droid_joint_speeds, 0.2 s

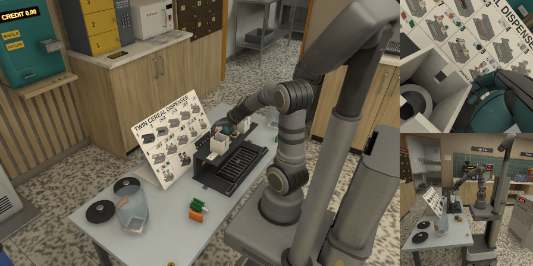R joints 21 3 -15 127 49 29 -76, 413 -167 159, 0 1 -100, 100 0 0, 53, tips 14 4 105, 20 70 105, 5 69 105. Torso joints 476. Base. Camera -108 693 887, 49 -66 -57, -81 -59 -1

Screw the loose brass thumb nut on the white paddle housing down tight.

[0.02, 0.17, 0.00, -0.21, 0.02, 0.06, 0.01, 0.43, 0.002, 0.011, 0.000, 0.000, 0.000, 0.000, 0.000, 0.000, 0.000, 0.000, 0.000, 0.000, 0.00]
